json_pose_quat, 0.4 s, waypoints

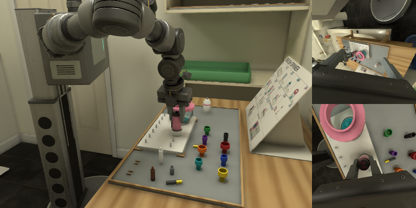R 467 -275 93, 10 24 -97, 91 -41 0, 30. L 340 135 331, -6 -59 -80, 51 67 -53, 110. Base. Camera 420 -1072 440, -3 94 -35, 100 3 -2
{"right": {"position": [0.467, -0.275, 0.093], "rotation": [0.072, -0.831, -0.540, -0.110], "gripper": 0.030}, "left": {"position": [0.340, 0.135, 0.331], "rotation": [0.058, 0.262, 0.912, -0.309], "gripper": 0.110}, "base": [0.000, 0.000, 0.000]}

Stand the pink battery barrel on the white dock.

{"right": {"position": [0.467, -0.275, 0.084], "gripper": 0.025}, "left": {"position": [0.340, 0.136, 0.331]}, "base": [0.000, 0.000, 0.001]}
